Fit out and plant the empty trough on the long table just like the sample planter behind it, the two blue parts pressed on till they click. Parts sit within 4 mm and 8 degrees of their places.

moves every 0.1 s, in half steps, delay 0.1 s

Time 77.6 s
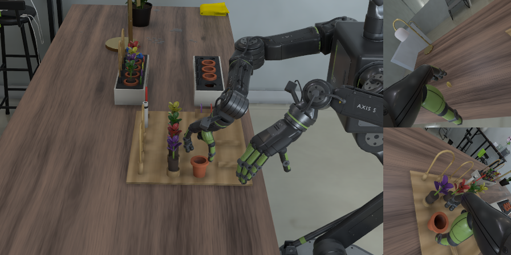C529 R513731621500600501425500567067t515506624i524587625m506588625r490540566l479539559e550672679 L546689534500600500596500527096t515512623i521394624m504394625r487393622l472396602e640645509

hold
hold
R501504502
R501512502
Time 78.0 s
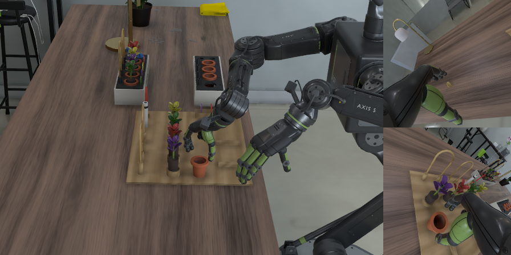C529 R513731621500600501425500567067t515506624i524587625m506588625r490540566l479539559e550672679 L546689534500600500596500527096t515512623i521394624m504394625r487393622l472396602e640645509

R504520502
R504524502
R501520502
R501514502
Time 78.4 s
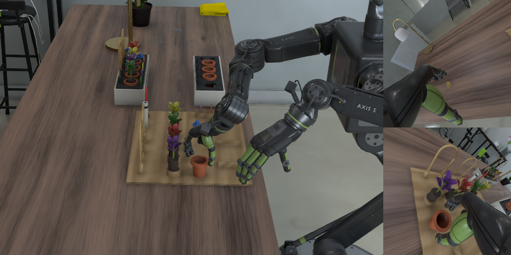C529 R513735622500600501425500567067t515506624i524587625m506588625r490540566l479539559e551675678 L546689534500600500596500527096t515512623i521394624m504394625r487393622l472396602e640645509

hold
hold
R501498502
hold
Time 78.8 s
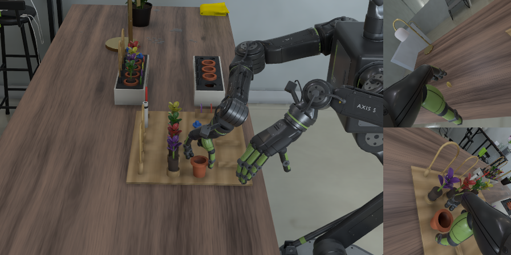C529 R513737621500600501425500567067t515506624i524587625m506588625r490540566l479539559e551676678 L546689534500600500596500527096t515512623i521394624m504394625r487393622l472396602e640645509

Rt500506500i500494500m500495500
hold
Ri500494500m500495500
Rt500504500i500495500m500495500
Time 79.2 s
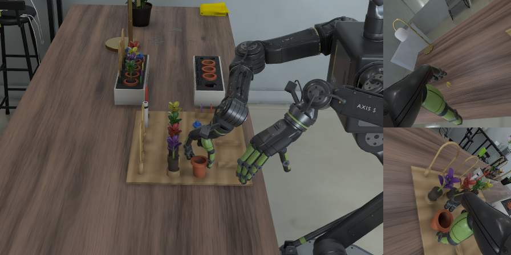C529 R513737621500600501425500567057t515511624i524582625m506584626r490540566l479539559e551676678 L546689534500600500596500527096t515512623i521394624m504394625r487393622l472396602e640645509

Rt500504500i500495500m500495500
Rt500504500i500495500m500495500
Rt500499500i500501500m500495500
Rt500501500i499500500m501499500
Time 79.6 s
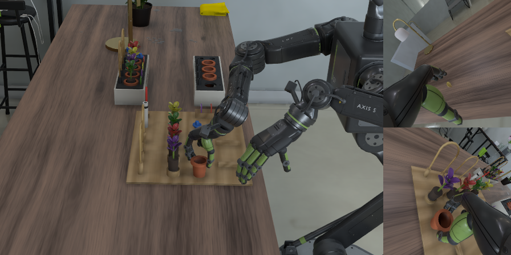C529 R513737621500600501425500567052t515512624i524579625m506578626r490540566l479539559e551676678 L546689534500600500596500527096t515512623i521394624m504394625r487393622l472396602e640645509

Rt500507500i499497500m500498499r500500499
Rt501513499i499494500m500496499r500500497l500500498
Rt501516498i500492499m500493498l501500497
Rr500500497
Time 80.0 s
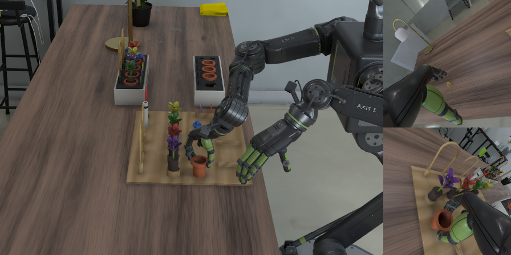C529 R513737621500600501425500567049t515514624i523579626m506578625r490540564l479539558e551676678 L546689534500600500596500527096t515512623i521394624m504394625r487393622l472396602e640645509

Rt501515498i500491499m500492498r500500497l501501497
hold
Rr500500497l500500498
Rr500501497l500500498
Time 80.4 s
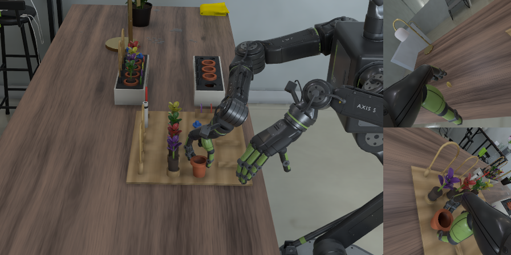C529 R513737621500600501425500567049t515514624i524578625m506577625r490540561l479540555e551676678 L546689534500600500596500527096t515512623i521394624m504394625r487393622l472396602e640645509

R502490503
R503482505r500501497l500501498
R507474514
R514470532
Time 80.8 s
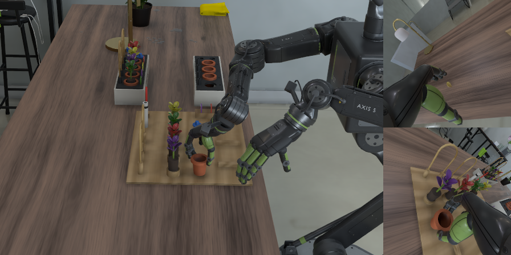C529 R513734623500600501425500567049t515514624i524578625m506577625r490541557l479540552e551675680 L546689534500600500596500527096t515512623i521394624m504394625r487393622l472396602e640645509

R527472557t502515498r500501499l500501499e487482559
R537476583e485464578
R540480598e489450587
R537484605499502498500r499501499e497452592
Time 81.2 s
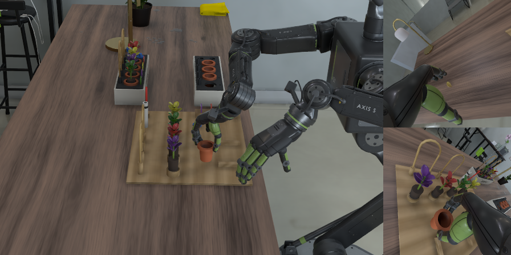C529 R520729638499600500425499566049t515514624i524578625m506577625r490542556l478541551e548668697 L546689534500600500596500527096t515512623i521394624m504394625r487393622l472396602e640645509

R531486607e504452594
R525486609e514454595
R519486610502502499500e521464599
R515486611e530476601
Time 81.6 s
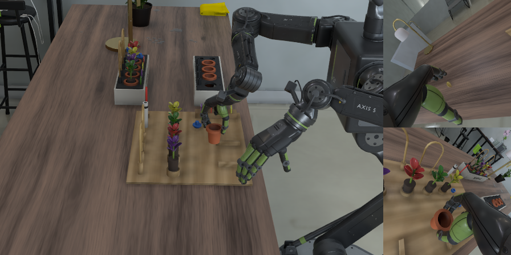C529 R526727658500600500426500567049t515514624i524578625m506577625r490542556l478541551e550660713 L546689534500600500596500527096t515512623i521394624m504394625r487393622l472396602e640645509

R510486611e540480601
R510486611e549484600
R509484610e557486599
R509484610500502500500e566488593
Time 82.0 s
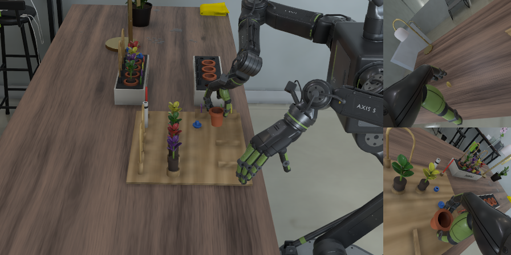C529 R528723685500600500426500568049t515514624i524578625m506577625r490542556l478541551e562655741 L546688534500600500596500527096t515512623i521394624m504394625r487393622l472396602e640645509

R509488610e576494594
R508486611e585498590
R508486611e594506581
R506486612500502500500e597514572 Le500506500
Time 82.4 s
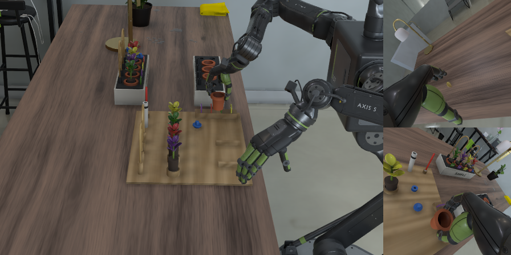C529 R530721709500600500427500568049t515514624i524578625m506577625r490542556l478541551e581654760 L546689534500600500596500527096t515512623i521394624m504394625r487393622l472396602e640645509

R502486610e598516562
R495484610501502502500e590508548
R488488610
R478486607
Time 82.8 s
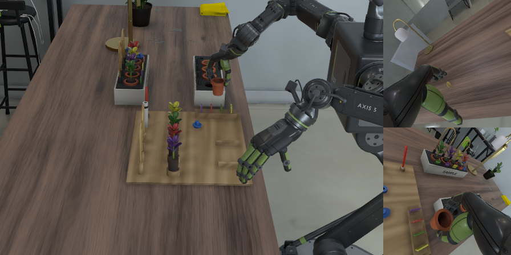C529 R530718733500600500428500569049t515514624i524578625m506577625r490542556l478541551e601657770 L547688534500600500596500527096t515512623i521394624m504394625r487393622l472396602e640645509

R475492599
R476496586500502500500
R483504560
R488510532
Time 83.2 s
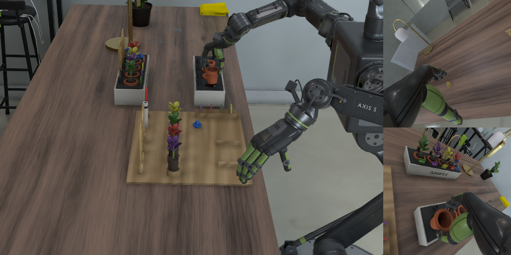C529 R525717750500600500428500570049t515514624i524578625m506577625r490542556l478541551e609659772 L547688534500600500596500527096t515512623i521394624m504394625r487393622l472396602e640645509

R495508513
hold
hold
hold
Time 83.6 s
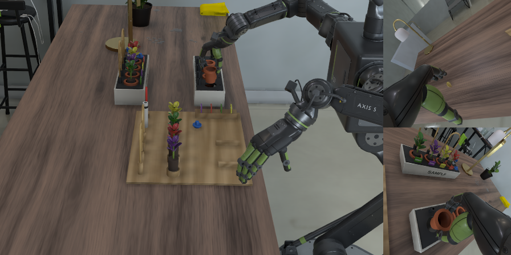C529 R525719753500600500428500570049t515514624i524578625m506577625r490542556l478541551e610660773 L546688534500600500596500527096t515512623i521394624m504394625r487393622l472396602e640645509

hold
hold
hold
R498500497
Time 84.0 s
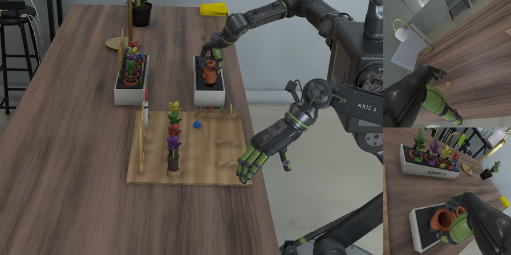C529 R525719753500600500428500570049t515514624i524578625m506577625r490542556l478541551e610660773 L546688534500600500596500527096t515512623i521394624m504394625r487393622l472396602e640645509

hold
hold
hold
R503506501499500503500
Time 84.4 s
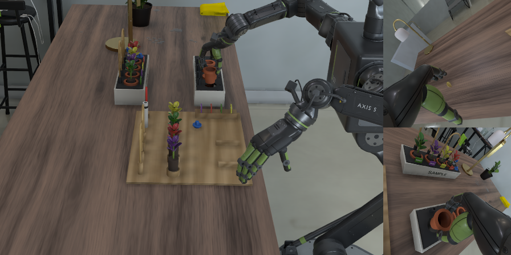C529 R524719753500600500428500570049t515514624i524578625m506577625r490542556l478541551e609660773 L546688534500600500596500527096t515512623i521394624m504394625r487393622l472396602e640645509

R503516501
R501532502499500503500
R501542502
R501542502
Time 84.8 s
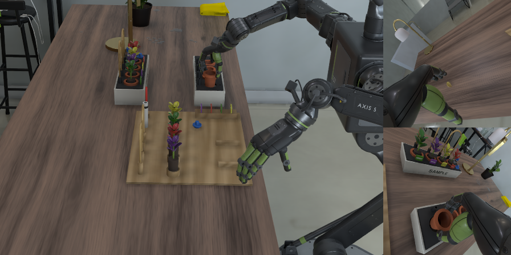C529 R525725753498600500428499570049t515514624i524578625m506577625r490542556l478541551e609661773 L547688534500600500596500527096t515512623i521394624m504394625r487393622l472396602e640645509

R500536500
R500526500
R500518500i498491499m500494499r500501500
hold
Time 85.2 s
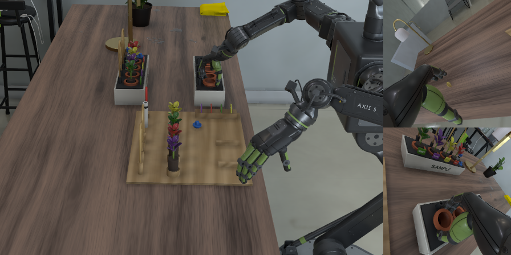C529 R524732753498600500428499570049t515514624i524578625m506577625r490543556l478541551e608662772 L546688534500600500596500527096t515512623i521394624m504394625r487393622l472396602e640645509

hold
hold
hold
hold
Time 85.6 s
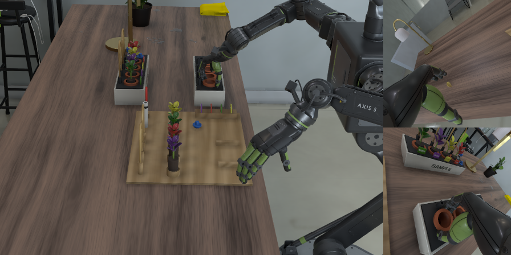C529 R524732753498600500428499570049t515514624i523578625m506577625r490543556l478541551e608662772 L547688534500600500596500527096t515512623i521394624m504394625r487393622l472396602e640645509

R501500502
hold
hold
Rt501512499i499493499m500495499
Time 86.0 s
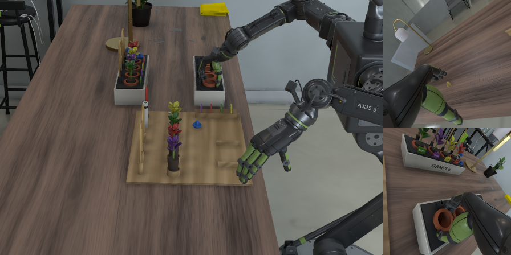C529 R524732753498600499428499570049t516514624i523578625m506577625r490543556l478541551e608662772 L547688534500600500596500527096t515512623i521394624m504394625r487393622l472396602e640645509

Rt500504500i500498500m500498500
Rt500499500i500501500m500501500
Rt500497500i500503500m500503500
Rt500495500i500505500m500505500
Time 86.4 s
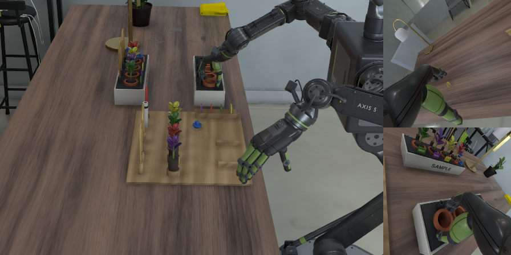C529 R525732753498600500428499570052t516512625i524579626m506578625r490543556l478541551e608662772 L547688534500600500596500527096t515512623i521394624m504394625r487393622l472396602e640645509

Rt500491500i500509500m500511500r500498503l500499502
Rt499491500i500507500m500511500r500499503l501498505
Rt499493500i500503500m500510500r500498506l500499504
Rt499500500
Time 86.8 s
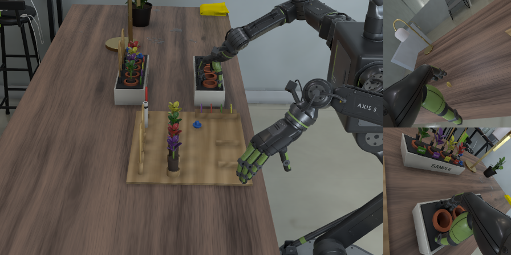C529 R525732753498600500428499570070t515504625i524588626m506589625r490542559l478540555e608662772 L547688534500600500596500527096t515512623i521394624m504394625r487393622l472396602e640645509

R500494500t500503500l500500502
R500486500r500500502
R500478500m500498500r500500502
R500474500m500496500r500500502l501500502
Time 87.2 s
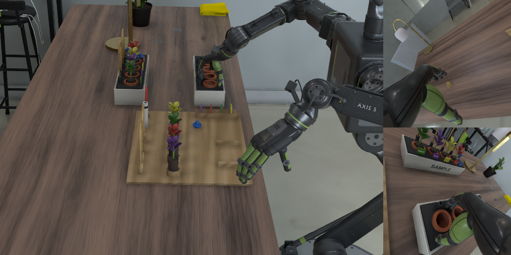C529 R525730753498600500428499570070t515505625i524588626m506592625r490541563l478540557e608662772 L546688534500600500596500527096t515512623i521394624m504394625r487393622l472396602e640645509

R500476500m500496500r500500502
R500484500r500500502
R500492500l500500501
Rl500499501
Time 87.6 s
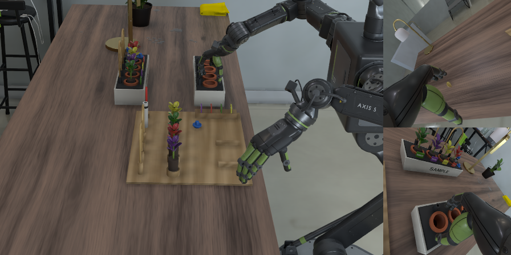C529 R525726753498600500428499570067t515506625i524588626m506588625r490541566l479540559e610661773 L547688534500600500596500527096t515512623i521394624m504394625r487393622l472396602e640645509

hold
hold
R500490500t500511500i500489500m500488500
R501480497500498500500
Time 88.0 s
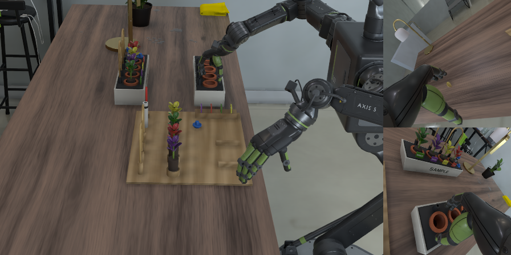C529 R525726753498600500428499570063t515508625i524585626m506586625r490541566l478539560e610661773 L546688534500600500596500527096t515512623i521394624m504394625r487393622l472396602e640645509

R498478487500486500500t500511500i500489500m500488500
R494484470500474500500t500510500i500488500m500488500
R488496443500470500500t500510500i500494500m500493500e481490493
R482508420502470499500t500509500i500493500m500494500e457488486
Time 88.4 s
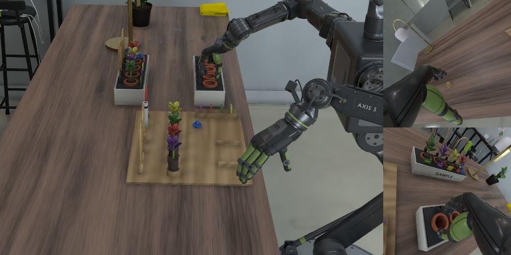C529 R523723746498600499418499558033t515522625i524570626m506570626r490541566l478539560e609660773 L547688534500600500596500527096t515512623i521394624m504394625r487393622l472396602e640645509

R479518405502470499500t500504500m500497500e446490484
R479524401499470498500t500501499i500497499e439496478
R480526400499468498500t500506499i500495499m500495499r500500499l501500499e436496473
R481526401500468500500t500501500i500499500m500499500r500499500l501500500e437500471
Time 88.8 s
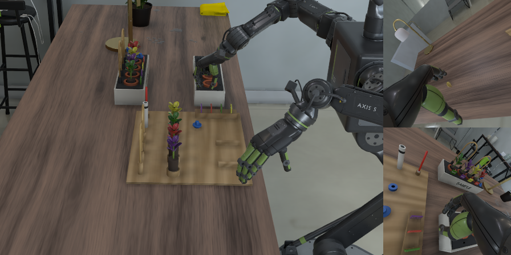C529 R519727728499600500408500540025t515526624i524566625m506567626r490541566l478539560e599659769 L546688534500600500596500527096t515512623i521394624m504394625r487393622l472396602e640645509

R481526401500470500500i500501500e436504466
R480526403500472500500e430504458
R480528410500472500500i500501500e438506458
R483528422500472500500r500501500e449510464
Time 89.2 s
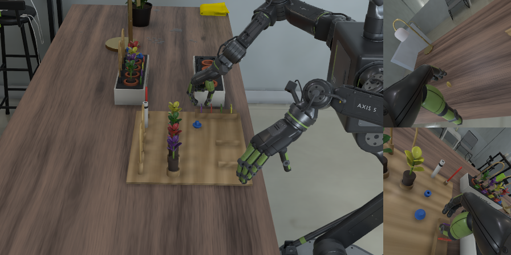C529 R514733704500600500401500516024t515528624i524566625m506566625r490540566l479539560e581659760 L546688534499600500596501527096t515512623i521394624m504394625r487393622l472396602e640644509

R491528448500472500500e472510476
R494518473498476501500
R500510493498486501500
hold
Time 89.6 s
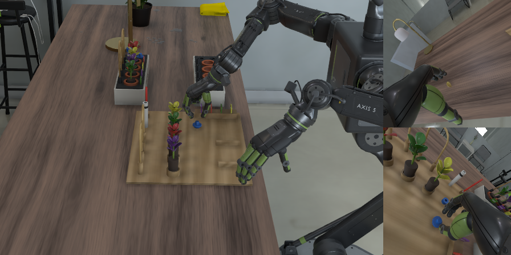C529 R512738696500600500400500499024t515527625i524566625m506566625r490540566l479539560e577661756 L546689534500600500596500527096t515512623i521394624m504394625r487393622l472396602e640645509

hold
hold
R500498500
hold
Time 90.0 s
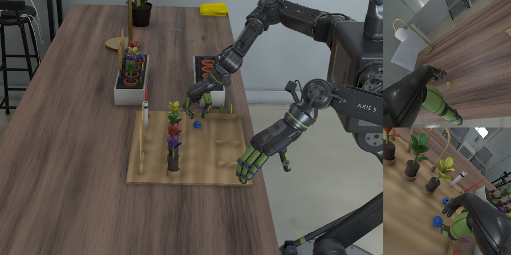C529 R512738696500600500400500499024t515527625i524566625m506566625r490540566l479539560e577661757 L546689534500600500596500527096t515512623i521394624m504394625r487393622l472396602e640645509

hold
hold
hold
R503512501502500499500
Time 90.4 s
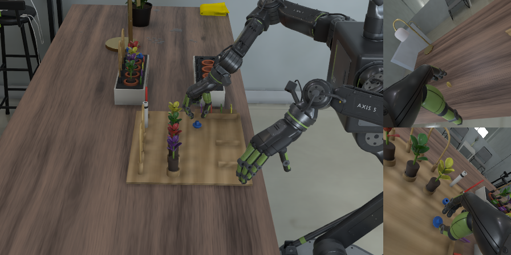C529 R512738696500600500400500499024t515527625i524566625m506566625r490540566l479539560e577661756 L546689534500600500596500527096t515512623i521394624m504394625r487393622l472396602e640645509

R502524499
R500528500
R501526502
R501516502
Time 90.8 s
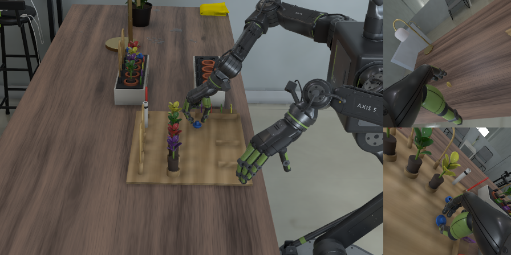C529 R512743696501600501400501499024t515527625i524566625m506566625r490540566l479539560e576663755 L546689534500600500596500527096t515512623i521394624m504394625r487393622l472396602e640645509

hold
hold
hold
hold
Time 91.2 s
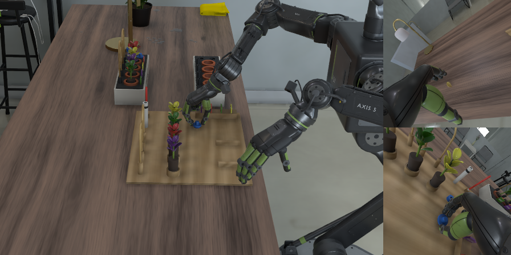C529 R512745696500600501400500499024t515527625i524566625m506566625r490540566l479539560e575664755 L546689534500600500596500527096t515512623i521394624m504394625r487393622l472396602e640645509

R501496502
hold
hold
hold
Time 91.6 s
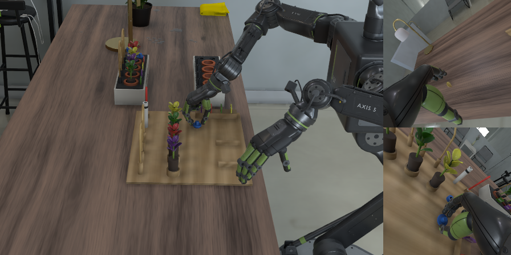C529 R512744696500600501400500499024t515527625i524566625m506566625r490540566l479539560e575664755 L546689534500600500596500527096t515512623i521394624m504394625r487393622l472396602e640645509

Rt500505500i500495500m500495500
hold
Rt500505500i500495500m500494500
Rt500505500i500495500m500494500
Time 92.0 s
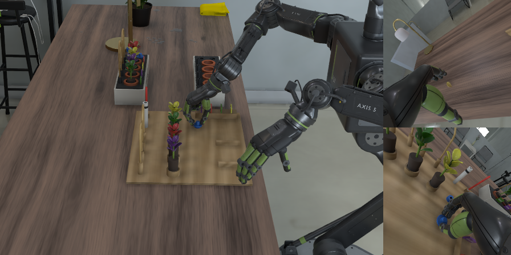C529 R512744696500600501400500499016t515531625i524562625m506562626r490540566l479539560e575664755 L546689534500600500596500527096t515512623i521394624m504394625r487393622l472396602e640645509

Rt499500500i500495500m500499499
Ri500495500
Rt500503499i500498500m500497499
Rt501509498i499498499m500495499r500500499l500500499
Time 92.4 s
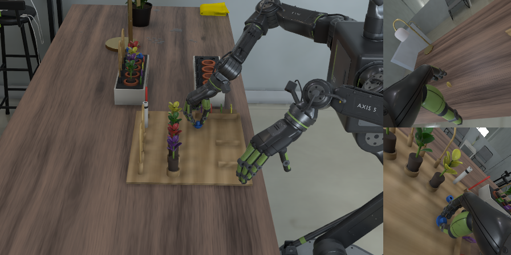C529 R512744696500600501400500499014t515531625i524558626m506561625r490540566l479539560e575664755 L546689534500600500596500527096t515512623i521394624m504394625r487393622l472396602e640645509

Rt501511497i499497498m500494498r500500497l500500498
Rl500500497
Ri499495498m500498499r500500497
Rt501508498r500500497l501501498
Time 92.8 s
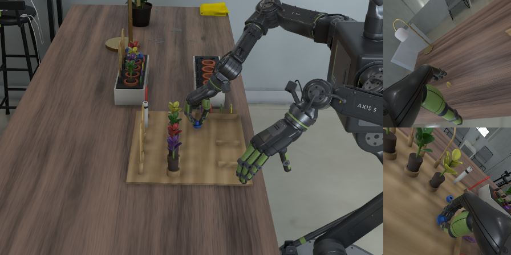C529 R512744696500600501400500499008t515535624i524559625m506556624r490540563l479539557e575664755 L546689534500600500596500527096t515512623i521394624m504394625r487393622l472396602e640645509

Rt501509497m500498499r500500497l501501498
Rt501511497i499495499m500497499r500500497l500501498
Rt501511497l500500498
R501496502t501511496i499494498m499496498r500501498l500501498
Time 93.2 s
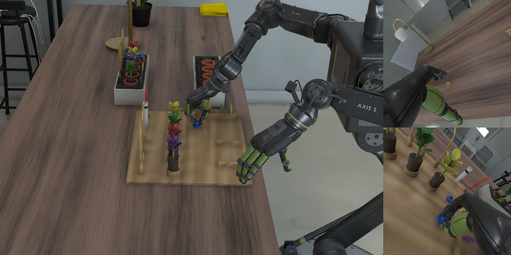C529 R512744696500600501400500499006t515536624i524558625m506556624r490540560l479540554e575664755 L546689534500600500596500527096t515512623i521394624m504394625r487393622l472396602e640645509

R501490502t502513496i499492498m499495498r500501498l500501498
R508478502t501511497i499493498r500501498l500501498
R521466503500502500500t501508498i499494498m500498500r500501498
R536452510500504500500i499493498l500501499
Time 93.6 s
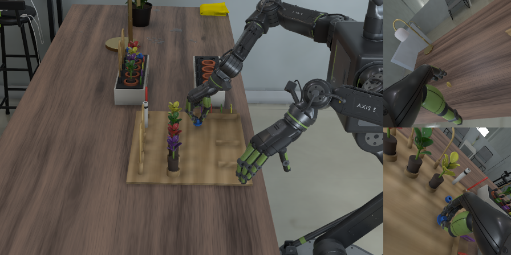C529 R513741696501600501400501499004t515537624i524559626m506554623r490541558l478541552e576663756 L546689534500600500596500527096t515512623i521394624m504394625r487393622l472396602e640645509

R549434522500508500500r499501499l500501499e544470533 Le500500500
R553430546500510500500t501509497r499501499e564470544
R547440572500510500500t501510497i498492497m500498499
R532460594499508498500t502512496m500497498r500501499
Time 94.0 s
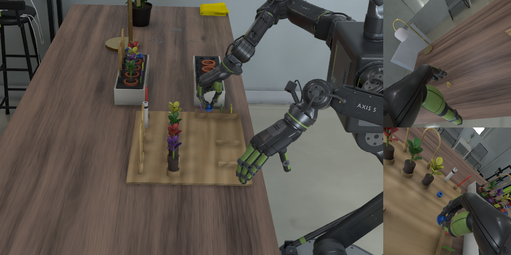C529 R523728703500600501400500505004t515537624i525558626m506554624r490542556l478542551e586658763 L546688534500600500596500527096t515512623i521394624m504394625r487393622l472396602e640645509

R516478605499508498500
R505488610500508500500i498492497m500497499
R501492613500508500500t501509497m500499500
R501494613500508500500t501510497m500498500
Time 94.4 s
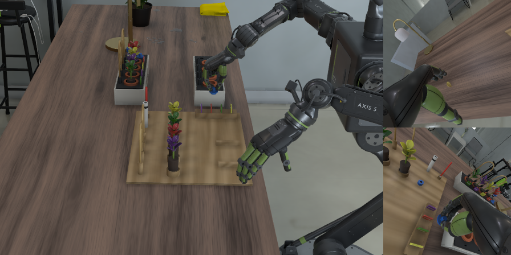C529 R527723729500600500401500512004t514537624i524558626m506554624r490543556l478542551e611660773 L547688534500600500596500527096t515512623i521394624m504394625r487393622l472396602e640645509

R500494611500508500500
R500494611500508500500t502511496m500497499
R500494611500508500500t502510497m500498499
R500496611500508500500t502512496
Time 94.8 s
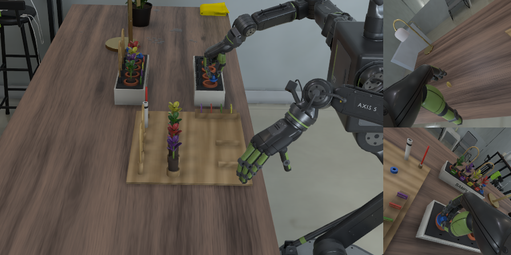C529 R527722750500600500402500518004t514537624i524558626m506553624r490543556l478542551e621662774 L547688534500600500596500527096t515512623i521394624m504394625r487393622l472396602e640644509

R500494611503508501500t502513496i498491497m500497499
R502494610503508501500i498490497
R502494610500508500500t502514496
R500494611500508500500m500496498
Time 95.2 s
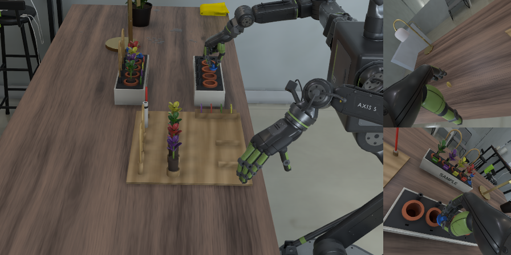C529 R528722774500600500403500524004t515537624i525558626m506553624r490543556l478542551e627663775 L547688534500600500596500527096t515512623i521394624m504394625r487393622l472396602e640644509

R500494611501508502500i497490496
R500496611501506502500
R499496609500506500500
R500504604502506499500
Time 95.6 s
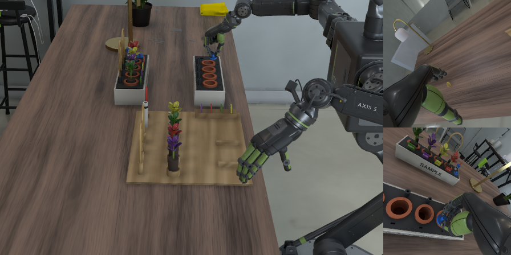C529 R528721799500600500404500529003t515537624i524558626m506553624r490543556l478542551e626663775 L547688534500600500596500527096t515512623i521394624m504394625r487393622l472396602e640644509

R501518594503508501500
R499526570
R501528538
R502520513
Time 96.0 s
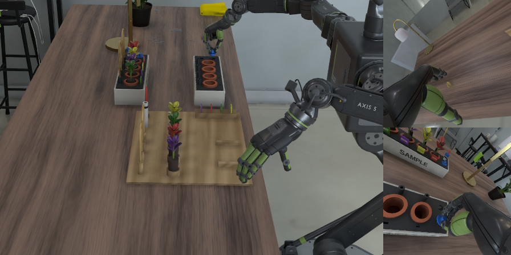C529 R529726817500600500405500532003t515537624i524558626m506553624r490543556l478542551e616663774 L546688534500600500596500527096t515512623i521394624m504394625r487393622l472396602e640644509

hold
R500500500500502500500
hold
hold
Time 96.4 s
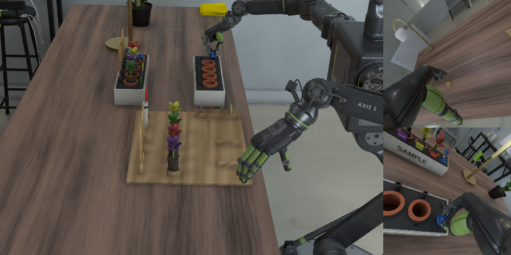C529 R529727818500600500406500533003t515537624i524558626m506553624r490543556l478542551e616663774 L547688534500600500596500527096t515512623i521394624m504394625r487393622l472396602e640644509

hold
hold
hold
hold
